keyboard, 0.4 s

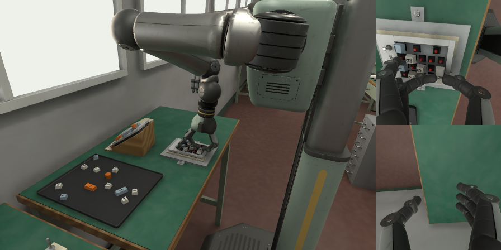R 76 307 1149, 1 100 0, -38 0 -92, 72, tips 0 -45 145, 23 44 147, 0 44 147, -23 44 147. L 58 444 751, -9 100 3, 92 10 -38, 8, tips 0 16 129, 23 -78 144, 0 -10 130, -23 -84 143. Base. Camera 479, 1 41 91, 100 -3 0

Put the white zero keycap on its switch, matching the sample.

L> r2 z9 thumb 0 2 0 index 0 -5 -2 middle 0 -4 -1 ring 0 -2 -2
